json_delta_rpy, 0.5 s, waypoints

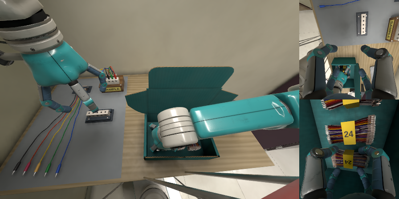R 242 -100 28, 18 -2 -98, -47 88 -10, 63, tips 0 -40 123, 36 0 122, 0 36 122, -40 0 122. L 338 84 243, 0 1 -100, 88 47 1, 73, tips 0 43 123, 43 0 124, 0 -43 124, -44 0 123. Base. Head -17 53. Camera 146 -22 438, 57 -18 -80, -30 -95 0

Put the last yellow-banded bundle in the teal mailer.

{"right": {"position": {"x": -11.9, "y": -38.2, "z": 80.0}, "rotation": {"roll": 0.4, "pitch": -0.2, "yaw": 0.1}, "grip": 0.58, "thumb": {"thumb_x": 0.0, "thumb_y": -3.0, "thumb_z": 1.0}, "index": {"index_x": 6.5, "index_y": 0.0, "index_z": 1.0}, "middle": {"middle_x": 0.0, "middle_y": 7.0, "middle_z": 1.0}, "ring": {"ring_x": -3.1, "ring_y": 0.0, "ring_z": 1.0}}, "left": {"position": {"x": 0.6, "y": 0.8, "z": 0.1}, "thumb": {"thumb_x": 0.0, "thumb_y": -0.1, "thumb_z": -0.1}, "index": {"index_x": -0.4, "index_y": 0.0, "index_z": 0.0}, "middle": {"middle_x": 0.0, "middle_y": 0.4, "middle_z": 0.0}, "ring": {"ring_x": 0.0, "ring_y": 0.0, "ring_z": 0.3}}}
